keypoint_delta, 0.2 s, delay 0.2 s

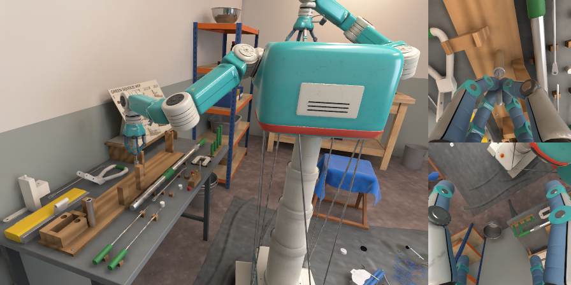R 384 5 1179, 0 100 0, -100 0 9, 126, tips 0 -73 123, 72 0 123, 0 72 123, -72 0 123. L -304 425 925, -1 100 0, 98 1 20, 3, tips 0 8 123, 9 0 124, 0 -9 124, -8 0 124. Base. Camera 584, 2 37 93, 100 -4 0

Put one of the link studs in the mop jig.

R500500500i500500500m500500500r500500500 L500500500520500504480500496t500512500i512500500m500488499r487500500 B500500500
